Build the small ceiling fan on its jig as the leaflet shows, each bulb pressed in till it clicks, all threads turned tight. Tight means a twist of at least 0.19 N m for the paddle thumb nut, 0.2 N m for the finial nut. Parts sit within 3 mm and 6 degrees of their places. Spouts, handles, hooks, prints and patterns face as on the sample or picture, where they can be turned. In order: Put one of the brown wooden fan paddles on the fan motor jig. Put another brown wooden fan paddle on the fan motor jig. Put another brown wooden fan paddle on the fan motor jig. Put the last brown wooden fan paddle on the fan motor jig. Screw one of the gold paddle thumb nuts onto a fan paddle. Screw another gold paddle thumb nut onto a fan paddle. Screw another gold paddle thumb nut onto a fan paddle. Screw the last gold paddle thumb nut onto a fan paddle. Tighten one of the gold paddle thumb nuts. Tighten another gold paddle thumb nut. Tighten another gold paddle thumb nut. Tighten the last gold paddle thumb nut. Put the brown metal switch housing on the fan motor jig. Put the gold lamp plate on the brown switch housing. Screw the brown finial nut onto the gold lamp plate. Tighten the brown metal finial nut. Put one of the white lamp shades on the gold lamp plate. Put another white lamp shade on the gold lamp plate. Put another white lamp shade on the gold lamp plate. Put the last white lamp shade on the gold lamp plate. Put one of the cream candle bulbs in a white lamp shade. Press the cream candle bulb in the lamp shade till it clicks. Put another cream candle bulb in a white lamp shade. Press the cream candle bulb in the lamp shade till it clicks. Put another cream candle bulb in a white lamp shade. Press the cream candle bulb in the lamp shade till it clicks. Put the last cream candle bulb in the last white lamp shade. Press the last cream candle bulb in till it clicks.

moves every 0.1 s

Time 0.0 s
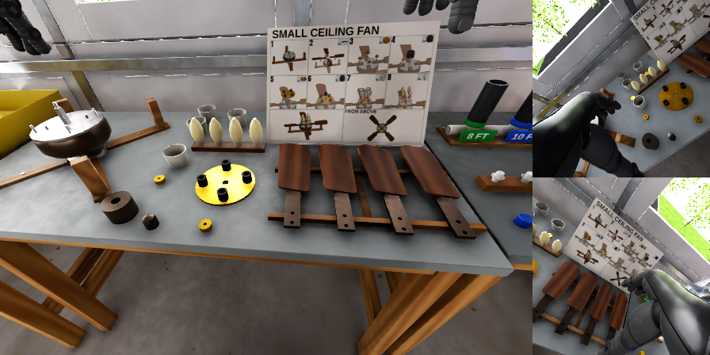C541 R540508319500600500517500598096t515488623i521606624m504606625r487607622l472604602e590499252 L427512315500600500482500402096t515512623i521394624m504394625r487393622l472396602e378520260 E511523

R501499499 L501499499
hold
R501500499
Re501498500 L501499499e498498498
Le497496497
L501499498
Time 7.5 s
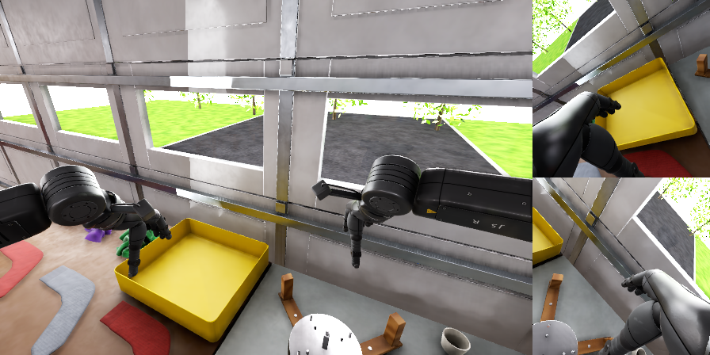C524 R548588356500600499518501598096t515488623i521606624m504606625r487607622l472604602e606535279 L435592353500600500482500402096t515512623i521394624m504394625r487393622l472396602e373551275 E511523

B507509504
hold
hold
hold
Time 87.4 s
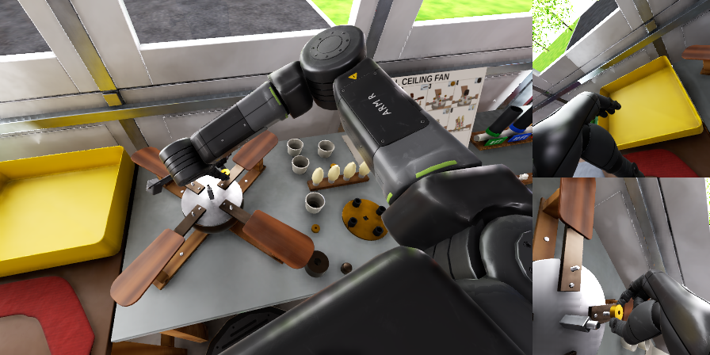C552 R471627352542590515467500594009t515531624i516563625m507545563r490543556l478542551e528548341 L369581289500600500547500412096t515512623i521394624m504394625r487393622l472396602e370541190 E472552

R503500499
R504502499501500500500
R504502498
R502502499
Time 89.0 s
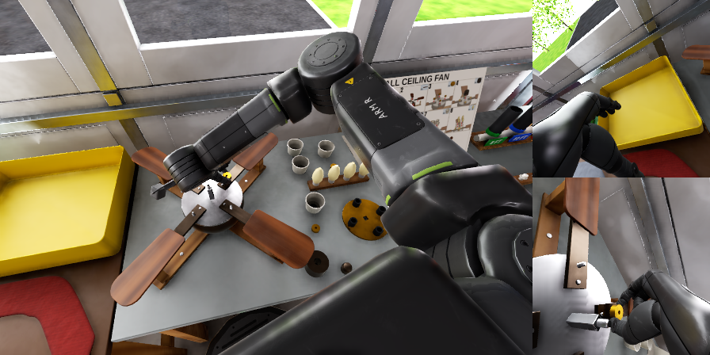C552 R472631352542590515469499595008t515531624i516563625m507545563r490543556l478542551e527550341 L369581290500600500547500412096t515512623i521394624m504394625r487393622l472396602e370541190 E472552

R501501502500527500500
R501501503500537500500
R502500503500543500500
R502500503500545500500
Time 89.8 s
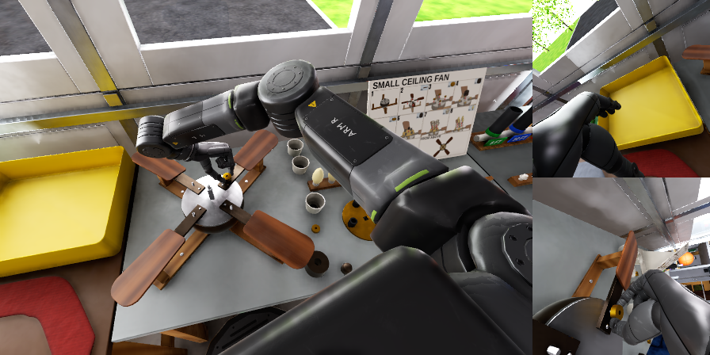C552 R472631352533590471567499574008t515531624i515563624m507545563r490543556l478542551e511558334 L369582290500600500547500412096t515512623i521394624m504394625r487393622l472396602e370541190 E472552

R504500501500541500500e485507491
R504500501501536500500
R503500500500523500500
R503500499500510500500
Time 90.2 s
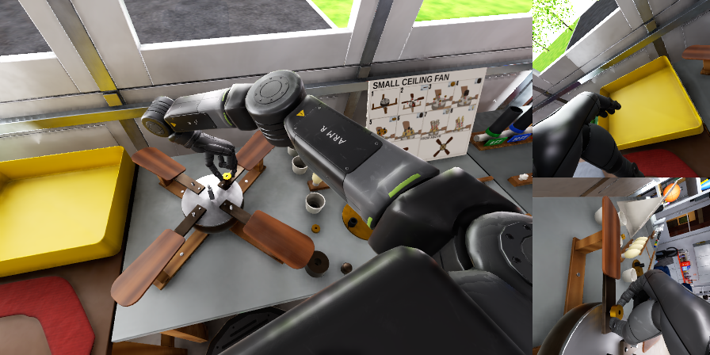C552 R472631353516590459594499535008t515531624i515563625m507545563r490543556l478542551e507561332 L369582290500600500547500412096t515512623i521394624m504394625r487393622l472396602e370541190 E472552

R502500499
hold
hold
R508499507502495500500t501510497i501490497
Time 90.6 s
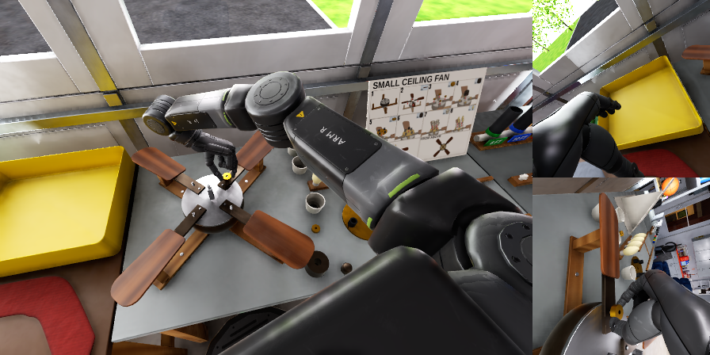C552 R472631352516590459594499533008t516531624i515563625m507545563r490543556l478542551e507561331 L369582289500600500547500412096t515512623i521394624m504394625r487393622l472396602e370541190 E472552

R513497514504492499500t500499500i500499500
R517496517508489500500i500502500
R517497515512489501500t502504499i499506501
R518498509514488502500i499505501
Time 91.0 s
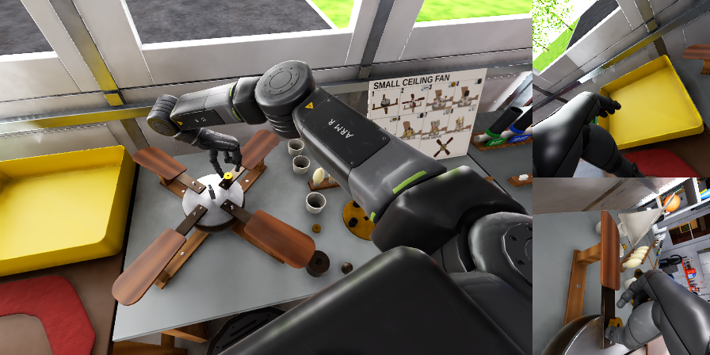C552 R476630358520593469590496544023t517517626i515564625m507545563r490543556l478542551e512557335 L370582290501600500547500412096t515512623i521394624m504394625r487393622l472396602e371541190 E472552

R519498504515488502500t499510498i500504500
R517498497514488503500t495504498i500508500m500498503r500499504l500498503
R512497492513488505500t492500499i500507500m500499503
R504497488512488506500t497496500m500500506r500497504l501498506
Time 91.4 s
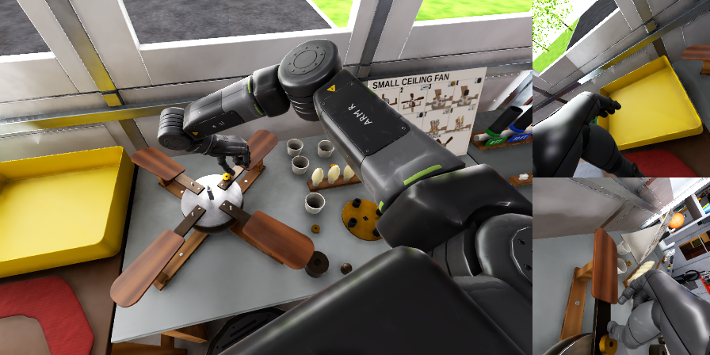C552 R481630358518598490582490556019t517524623i515572625m507544565r490542559l478540553e520551338 L369581289500600500547500412096t515512623i521394624m504394625r487393622l472396602e369541189 E472552

R498498487511487507500t497495501i500502501m500500506r500499505l500500504
R493500487510487507500t498493501m500500506r500499505l500500502
R490500489508488506500t499490501i500501500m500499505r500500504l500500502
R486500492505488504500t500487502
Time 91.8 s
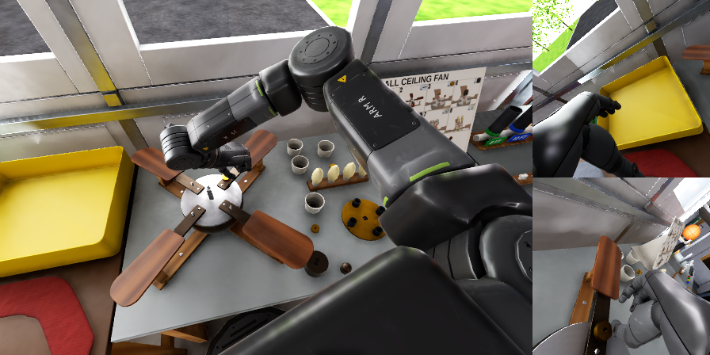C552 R479630355510599506573488567016t511528623i515574626m507544572r490540564l478540557e523548340 L369582289500600500547500412096t515512623i521394624m504394625r487393622l472396602e369541190 E472552

R484499497502489502500t503486502r500500502
R485499504501489501500t505488501l500500501
R490499509500490500500t507494500
R496500512500490500500t502502500l501500501
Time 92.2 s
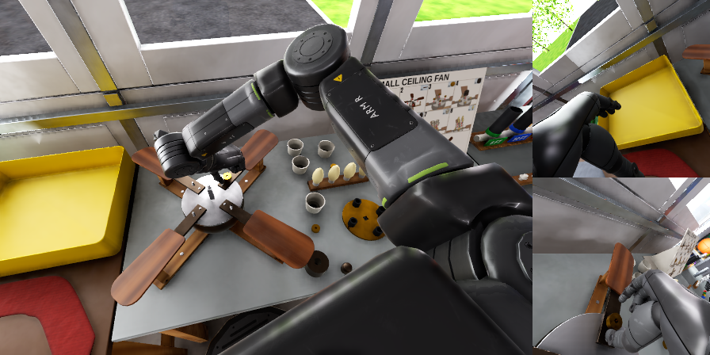C552 R473630355508599509562488577031t515513624i515574625m507543574r490540566l478540558e522547339 L369582290501600500547500412096t515512623i521394624m504394625r487393622l472396602e370541190 E472552

R501499514500490500500t500506500
R506498514501489500500
R509498513501489500500t499508500l500499501
R512499510501490500500t498510499
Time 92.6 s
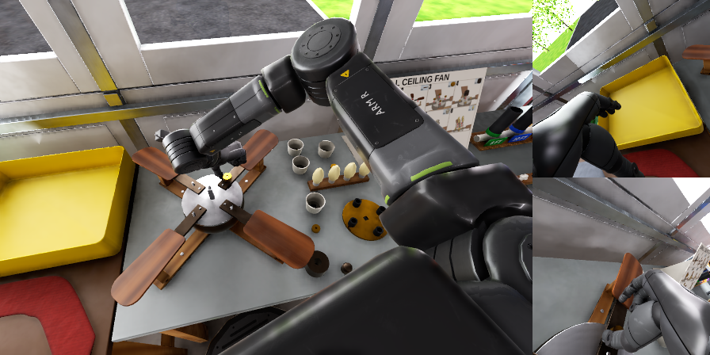C552 R474630360506599510551488585033t519511625i515574625m507543574r490540566l479539559e525545340 L369582290500600500547500412096t515512623i521394624m504394625r487393622l472396602e370541190 E472552

R514500506500490500500t495512499
R513500498500489499500t493511498
R512500492500489499500t489510498
R505499486500489500500t490503499
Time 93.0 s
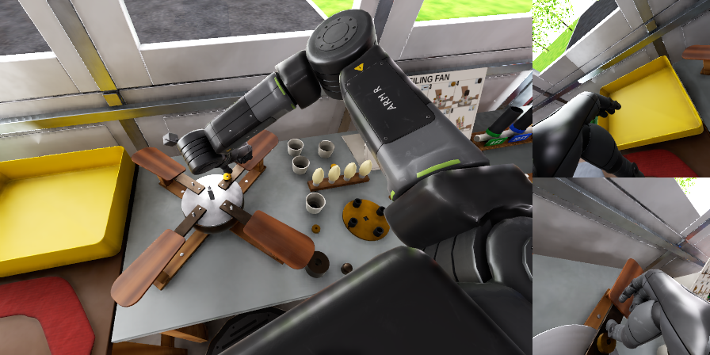C552 R477630361505599512539487591017t517527623i515574625m507543574r490540566l479539560e531543341 L370582289500600500547500412096t515512623i521394624m504394625r487393622l472396602e370541190 E472552

R499500484500489500500t493498500
R493499486500489500500t498495501
R490500489500489500500t501493502
R488500493500489500500t503490502
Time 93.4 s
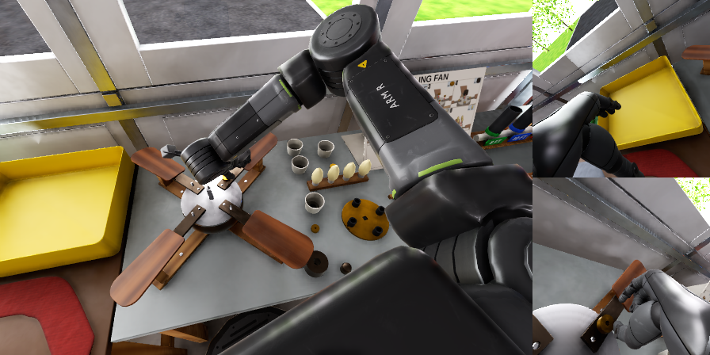C552 R475630356503599512525487596017t508527623i515574625m507543574r490540566l479539560e531542341 L369582289500600500547500412096t515512623i521394624m504394625r487393622l472396602e369541190 E472552

R487500497500489500500t506490502
R487499503501490500500t509492501
R489499509501490500500t510497501
R493499514501490501500t509501501
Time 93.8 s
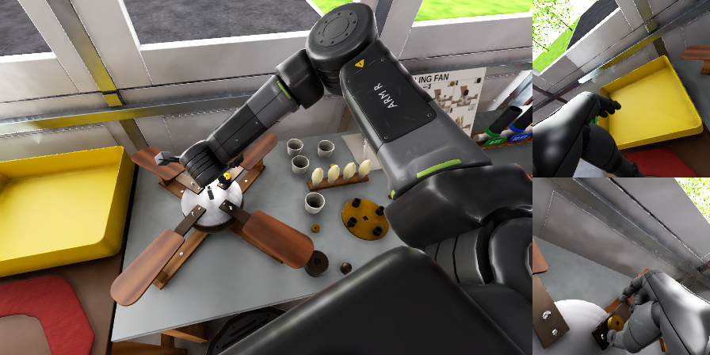C552 R470630356502599513511487599031t513513625i515574625m507543574r490540566l479539560e530541341 L369582290500600500547500412096t515512623i521394624m504394625r487393622l472396602e369541190 E472552

R498499516500490501500t506505500
R504499515500490501500t502506500
R507499513500490500500t499508499e518501503
R510499507500489500500t496505499e524507504
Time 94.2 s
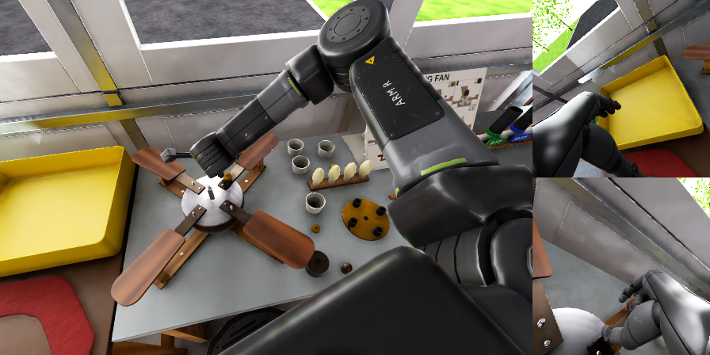C552 R470630362499599513497487599028t523516625i515574625m507543574r490540566l479539560e535540342 L369582290500600500547500412096t515512623i521394624m504394625r487393622l472396602e370541190 E472552

R511500502501489500500t493506499
R512500495501489500500t490503500
R510501488500489500500t490499500
R507501484499489500500t491495501
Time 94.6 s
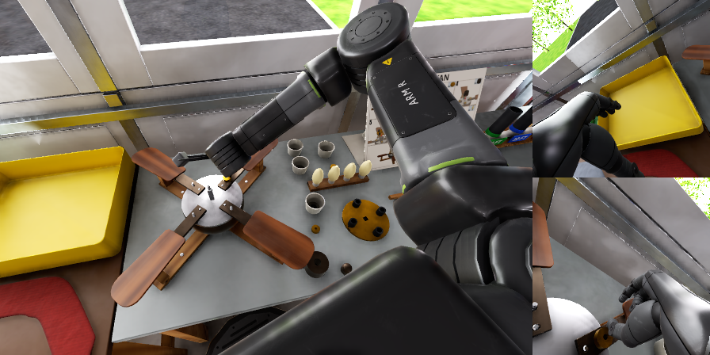C552 R473630361498599514483486598016t517528623i515574625m507543574r490540566l479539560e543541342 L369582289500600500547500412096t515512623i521394624m504394625r487393622l472396602e370541190 E472552

R502501482498489499500t493491501
R496501484497489499500t497488502
R492501487496490499500t501487502e501503500
R493500492497494500500t504490501e502503500
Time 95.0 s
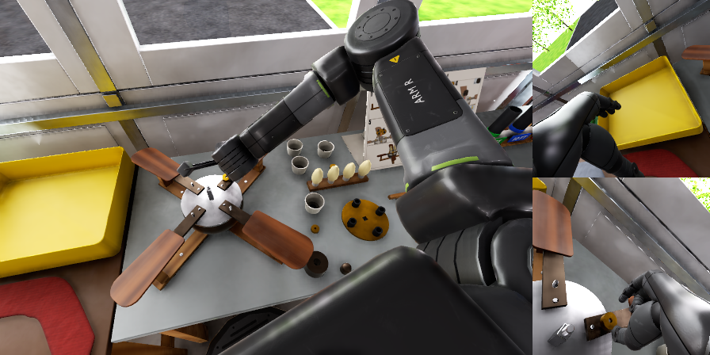C552 R472630356497599510469489594025t507519624i515574625m507543574r490540566l479539560e545541342 L369582289500600500547500412096t515512623i521394624m504394625r487393622l472396602e369541190 E472552

R497500496t507494501e501504500
Rt505500500
Rt503504500
hold
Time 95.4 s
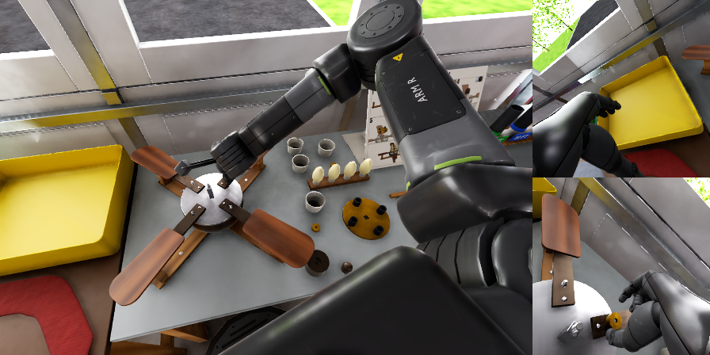C552 R471629355497600509467490594029t514515625i515574625m507543574r490540566l479539560e545540342 L369580289500600500547500412096t515512623i521394624m504394625r487393622l472396602e370540190 E472552

Rt501505500
R500499500501499500500
R496499501502498501500t501505499
R492499502502496501500t501506499
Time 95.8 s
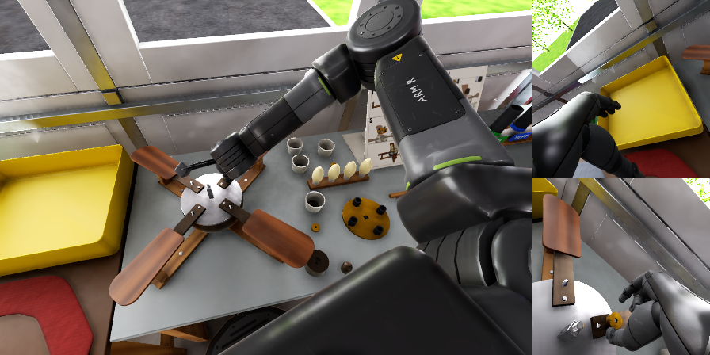C552 R470629355497599510466489593028t514516625i515574625m507543574r490540566l479539560e545540343 L369580289500600500547500412096t515512623i521394624m504394625r487393622l472396602e369540190 E472552

R490498505502495501500
R490498509501494501500t503508499
R493499514500495500500t502510499
R497499517500495500500t500511499e508505501
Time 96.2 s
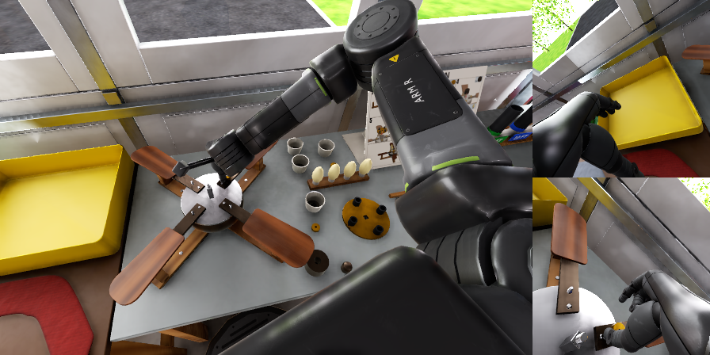C552 R466629357495599510459488591029t519515625i515574625m507543574r490540566l479539560e544540343 L369580289500600500547500412096t515512623i521394624m504394625r487393622l472396602e370541190 E472552

R503500516499495499500t497512499e513506501
R508501513497494499500t495508499e514505500
R511501507496494498500t493504499e516503500 Le500502500
R512500500496494498500t494499500e518504500
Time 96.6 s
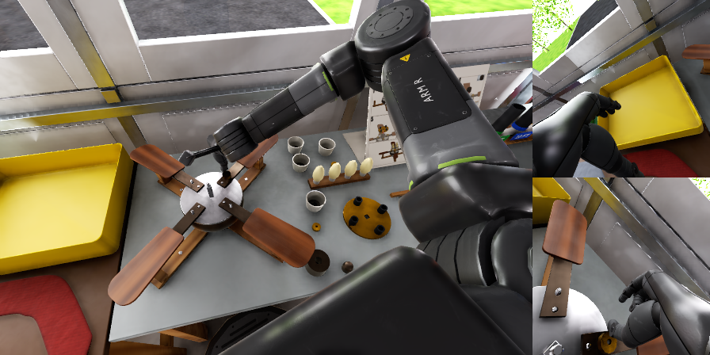C552 R468628361496600507453492588017t516527623i515574625m507543574r490540566l479539560e549541342 L369579289500600499547499412096t515512623i521394624m504394625r487393622l472396602e370540190 E472552

R510498493496495498500t497496501e515504500
R510502489496495498500t500494501e512504499
R506500486497494499500t502492501e508501499 Le500500500
R503501484498494499500t503489502e505501500
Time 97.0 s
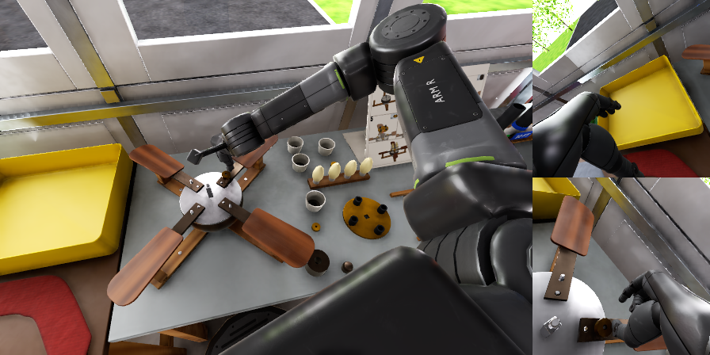C552 R471628358499600502447497585015t511528623i515574625m507543574r490540566l479539560e555542342 L369579289501600499547499412096t515512623i521394624m504394625r487393622l472396602e370540189 E472552

R497499484499494499500t504487502e497498500 Le500494500
R492501487499495499500t507490501
R488501493499495499500t508495500
R487497499499495500500t504500500
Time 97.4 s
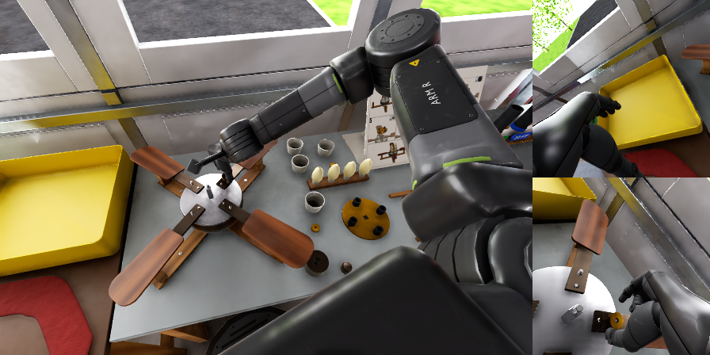C552 R469630354500600501440499580030t516514625i515574625m507543574r490540566l479539560e552543343 L369581289500600500547500412096t515512623i521394624m504394625r487393622l472396602e369541190 E472552

R488499505499495500500t500504500
R490500508500495500500t499506500
R494500512500495500500t498507500
R498499514500494500500t497509499
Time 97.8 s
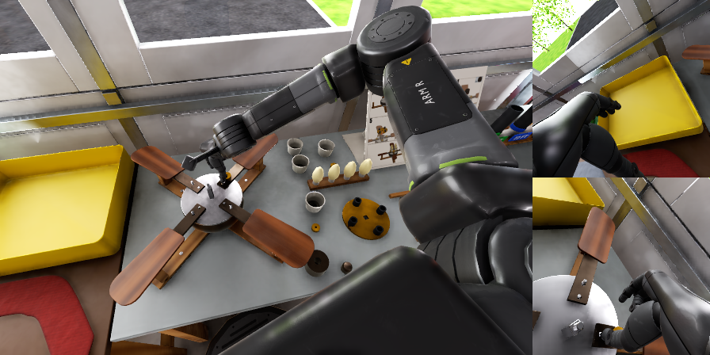C552 R464630356500600500435500576031t520513625i515574625m507543574r490540566l479539560e549542343 L369580289500600500547500412096t515512623i521394624m504394625r487393622l472396602e369541190 E472552

R503499513501494500500t495510499
R508499512501495500500t491509499e511504500
R513499508501495500500t488507499e517506499
R516500502500494500500t488501500e519505499 Le500501500
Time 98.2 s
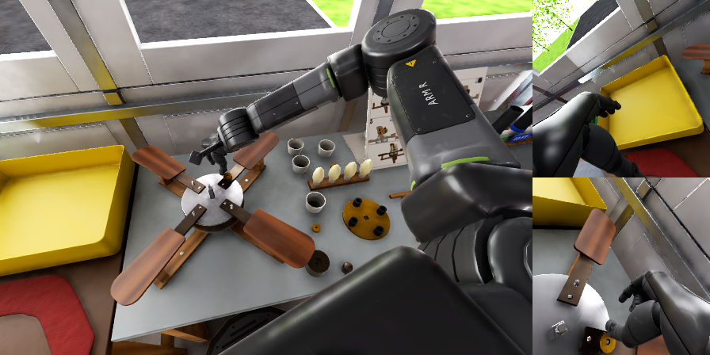C552 R466629360500600500430500571019t516525624i515574625m507543574r490540566l479539560e553543343 L370580290500600500547500412096t515512623i521394624m504394625r487393622l472396602e370541190 E472552

R515501493500494500500t493498500
R511497488500494500500t498493501
R507501486500495500500t501493501
R503499486500495500500t504493501
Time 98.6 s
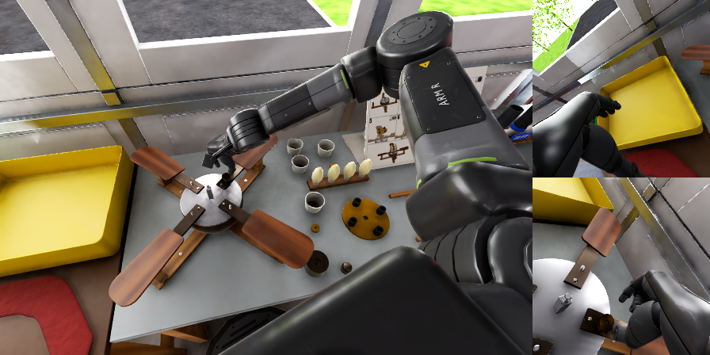C552 R469630357500600500424500566020t509524624i515574625m507543574r490540566l479539560e557544342 L369581289500600500547500412096t515512623i521394624m504394625r487393622l472396602e369541190 E472552

R498499487500495500500t506493501
R493499488500494501500t507496501
R489499493500494501500t508498500
R487498498500495500500t506502500
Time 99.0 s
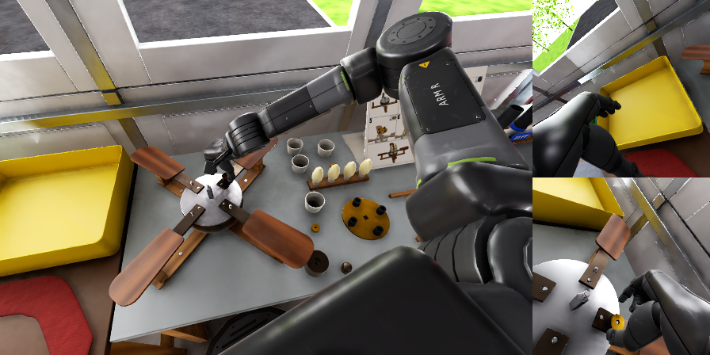C552 R467630353500600500420500560030t514514625i515574625m507543574r490540566l479539560e557544342 L369581289500600500547500412096t515512623i521394624m504394625r487393622l472396602e369541190 E472552

R487498504500495500500t504504500
R487498507500495500500t503507500
R491499511500495500500t501510499
R496499513500495500500t498511499e498498500
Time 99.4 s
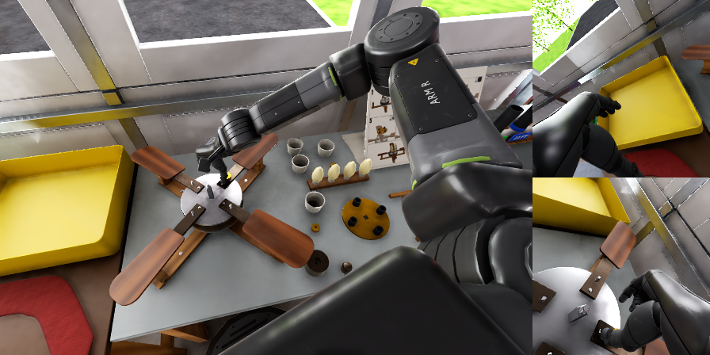C552 R463630355501600500416501554030t522514625i515574625m507543574r490540566l479539560e552542343 L369581289500600500547500412096t515512623i521394624m504394625r487393622l472396602e369541190 E472552

R503498513500495501500t495510499e504503500
R508498511501495501500t492506499e510503499
R513499506501494500500t491502500e514503499 Le500500499
R517501500500494500500t492499500e516506499
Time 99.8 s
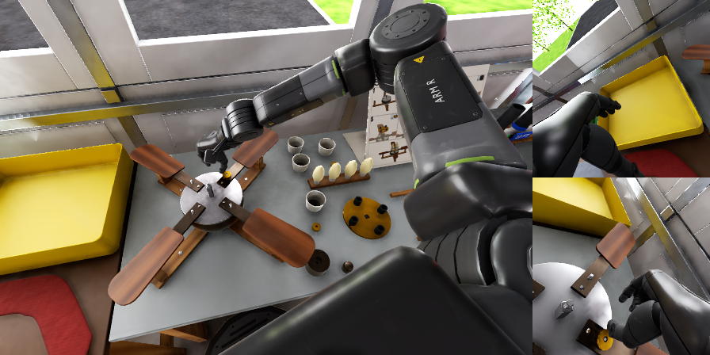C552 R464629358500600500412500548016t517528623i515574625m507543574r490540566l479539560e555542342 L369579289500600500547499412096t515512623i521394624m504394625r487393622l472396602e370540190 E472552

R519498496500494500500t495494501e520504498
R521501494500495500500t497490501e520503497
R517501486500495500500t500489502e518501497
R509499481500495500500t502492501e512500498
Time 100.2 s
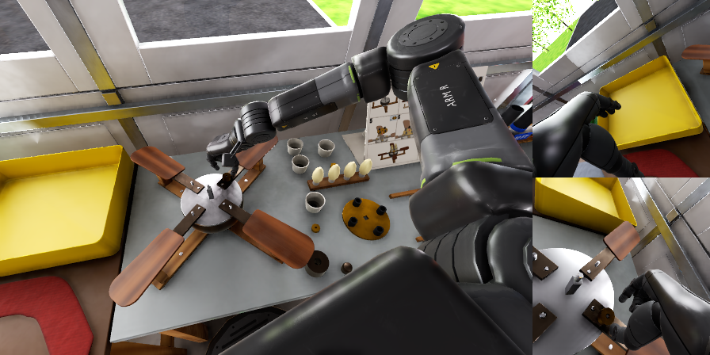C552 R471630356500600500409500541023t511521624i515574625m507543574r490540566l479539560e562544341 L369580289500600500547500412096t515512623i521394624m504394625r487393622l472396602e369541190 E472552

R503498485t503498501e506500499
Rt503500500
R501500499
hold
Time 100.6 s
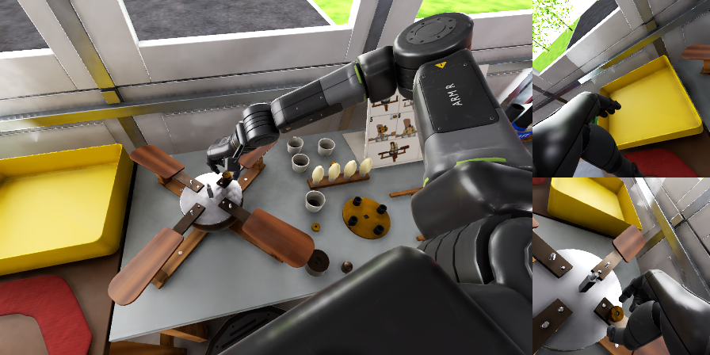C552 R471629352500600500408500539025t515519624i515574625m507543574r490540566l479539560e564544341 L369580289500600500547500412096t515512623i521394624m504394625r487393622l472396602e369540190 E472552

hold
R509490502t500499500i500501500
R518483506500503500500
R532483511500512500500
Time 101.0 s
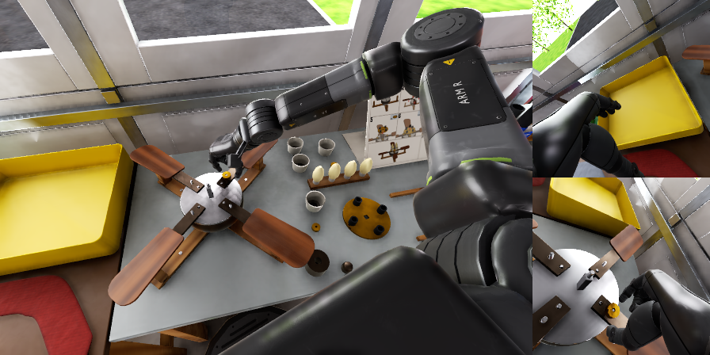C552 R474626353500600500408500540026t515519624i515575625m507543574r490540566l479539560e567542340 L369580289500600500547500412096t515512623i521394624m504394625r487393622l472396602e370540190 E472552

R543491515500521500500
R549497517500529500500
R551500518500534500500
R550501518500536500500
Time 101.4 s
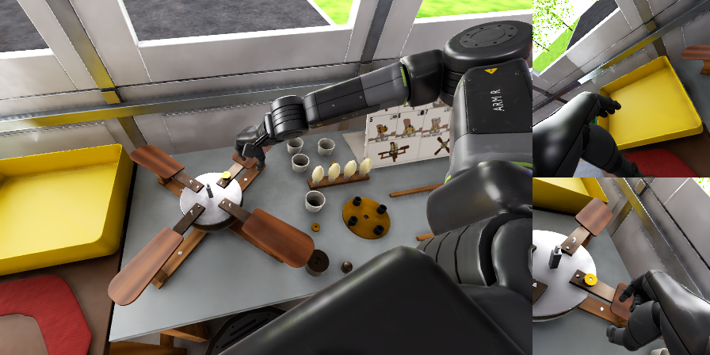C552 R491624359500600500427500569026t515518624i515575625m507543574r490540566l479539560e582545335 L369579289500600500547500412096t515512623i521394624m504394625r487393622l472396602e369540190 E472552

R549502519501536499500e525506488
R548502518502536497500e516504492
R548502518502536495500e510501494
R548503518502536494500
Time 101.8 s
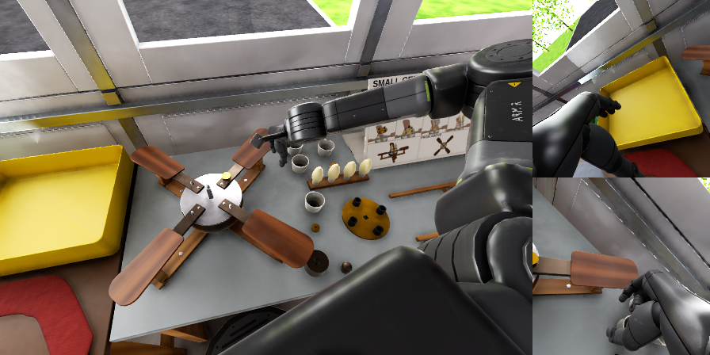C552 R511626367503600501469500595026t515518624i515575625m507543574r490540566l479539560e590548331 L369580289500600500547500412096t515512623i521394624m504394625r487393622l472396602e369541190 E472552

R548502519501536493500
R548503518500536493500
R548503519499536493500
R548503519498536493500
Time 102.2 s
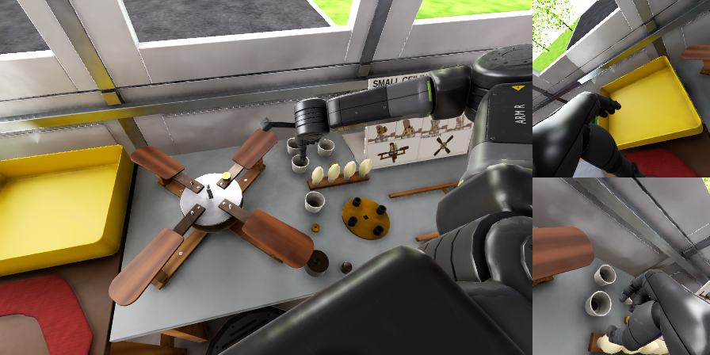C552 R530627374511599498517500599026t515518624i515575625m507543574r490540566l479539560e591549330 L369580289500600500547500412096t515512623i521394624m504394625r487393622l472396602e369541190 E472552

R548504519498536493500
R547507519497536494500e491499506
R546511519497534494500e488502507
R543517518497528495500
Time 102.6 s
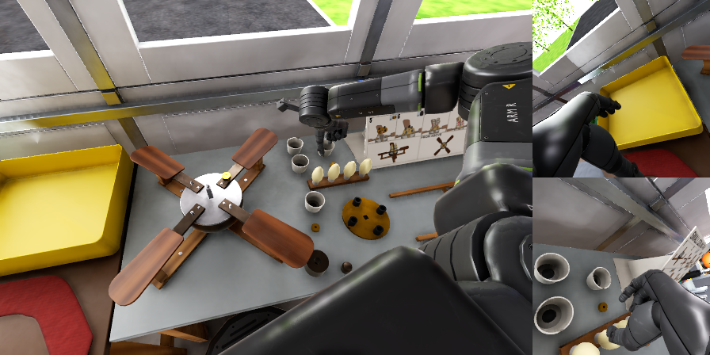C552 R548630381516598487561500579026t515518624i515575625m507543574r490540566l479539560e588549332 L369580289500600500547500412096t515512623i521394624m504394625r487393622l472396602e369541190 E472552

R538525515497521497500
R526533509499512498500
R514536504
R505533501
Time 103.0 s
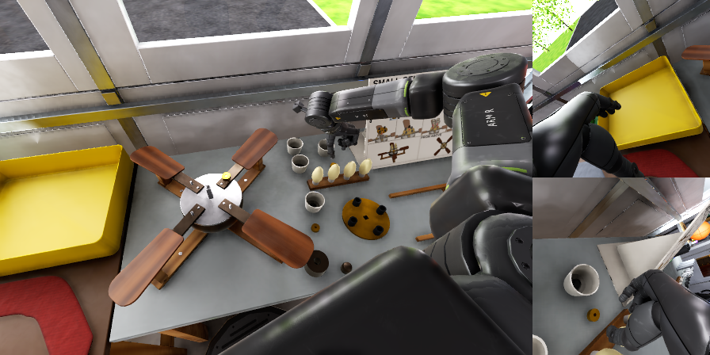C552 R559642385516597482576500565026t515518624i515575625m507543574r490540566l479539560e585554333 L369580289500600500547500412096t515512623i521394624m504394625r487393622l472396602e369541190 E472552

R501525500500500500500
R500513499
hold
hold
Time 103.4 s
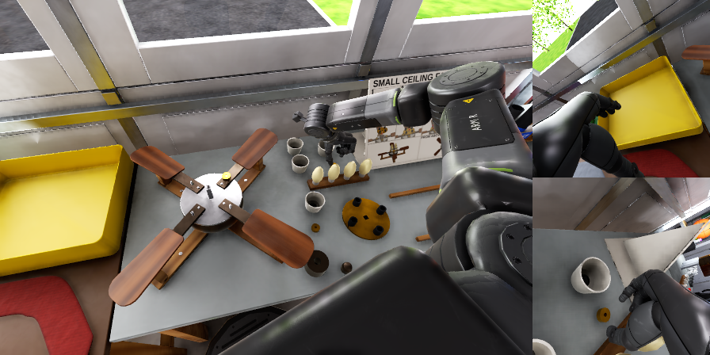C552 R560649385516597481576500565026t515518624i515575625m507543574r490540566l479539560e583558334 L369580289500600500547500412096t515512623i521394624m504394625r487393622l472396602e369541190 E472552

hold
R500499500
R500500500
R500506500500503500500
R501513500500505500500
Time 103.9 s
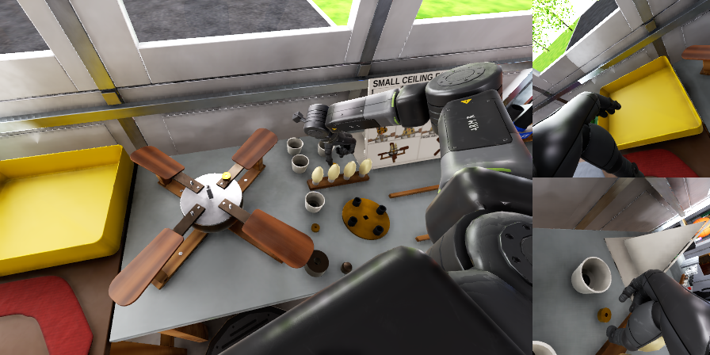C552 R560650386516597481577500564026t515518624i515575625m507543574r490540566l479539560e582558335 L369580289500600500547500412096t515512623i521394624m504394625r487393622l472396602e369541190 E472552

R501516500500506500500
R500516500500505500500
R500512499
R500509499
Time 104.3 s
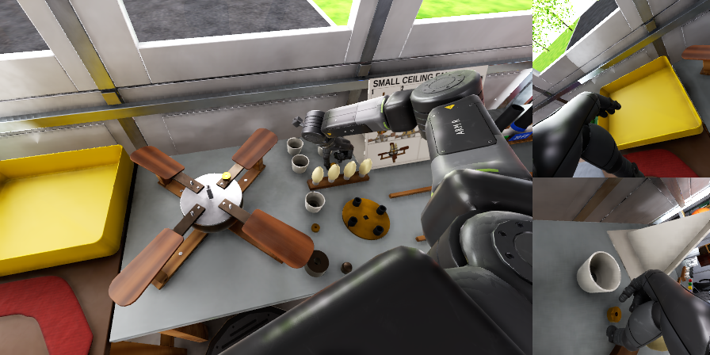C552 R560656386515597480581500559026t515518624i515575625m507543574r490540566l479539560e578562336 L369580289500600500547500412096t515512623i521394624m504394625r487393622l472396602e369541190 E472552

hold
hold
R500499500
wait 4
R500499499
hold
hold
hold
Rt500506500i500495500
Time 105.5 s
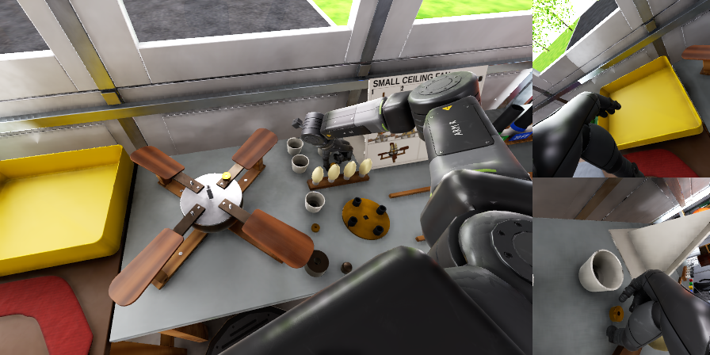C552 R560657386515597480581500559026t515518624i515575625m507543574r490540566l479539560e578563336 L369580289500600500547500412096t515512623i521394624m504394625r487393622l472396602e369541190 E472552

Rt500511500i500489500
Rt500512500i500488500
Rt500503499i500497499r500500499
Rt501510498i501491498m500500498r500500498l500501498
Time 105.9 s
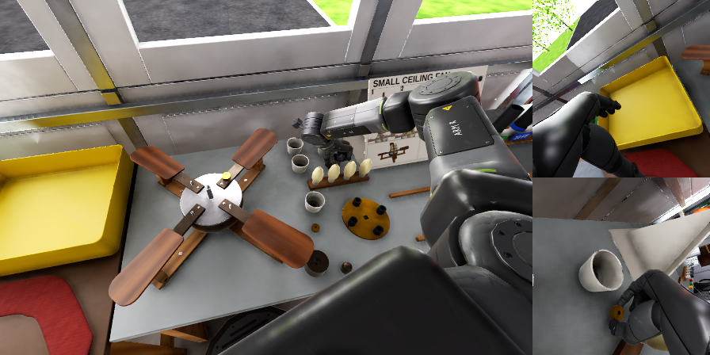C552 R560657386515597480581500559011t515529624i515565625m507543574r490540566l479539560e578563336 L369580289500600500547500412096t515512623i521394624m504394625r487393622l472396602e369541190 E472552

Rt502517495i503484495m500500497r500500497l501500497
Rt502521494i503480494m500500497r500500497l501500497
Rm500500497r500500497l501501497
R500492499m500500497r500500497l501500497
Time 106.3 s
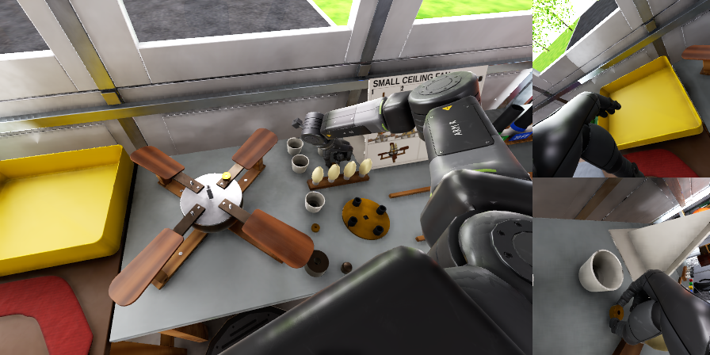C552 R560657386515597480581500559008t515531624i515563625m507543570r490540563l479539556e578563336 L369580289500600500547500412096t515512623i521394624m504394625r487393622l472396602e369541190 E472552

R499480499i503481493m500500497r500500497l500500498
R490468496501499501500m500500497r500500497l500500498
R473463490500497501500
R456465484500494500500t502520493m500500497r500501497l500501498
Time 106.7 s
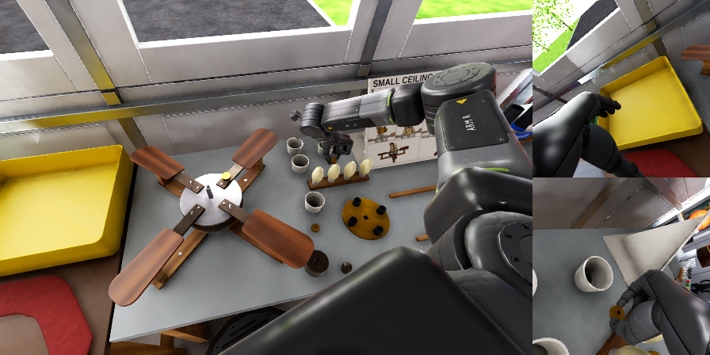C552 R556647384514597481580500560008t515531624i515563625m507544567r490540559l479540554e580558335 L369580289500600500547500412096t515512623i521394624m504394625r487393622l472396602e369541190 E472552

R444469481500490499500e481487509
R439475479500488499500e473488511
R438479479499487500500m500501498r499501499l500501499e469490511
R437481478499487501500e464492511
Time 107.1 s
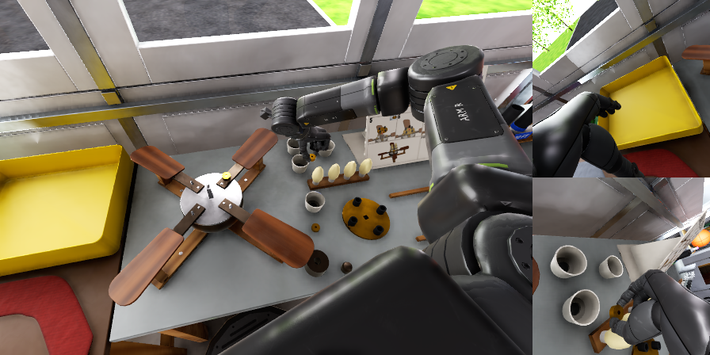C552 R533637377518597484570499572008t515531624i515563625m507544564r490541557l479541552e571553339 L369580289500600500547500412096t515512623i521394624m504394625r487393622l472396602e369541190 E472552

R438483478500487500500
R438482478500486500500r500501499l500501499
R437481478500486500500
R438482478499487500500
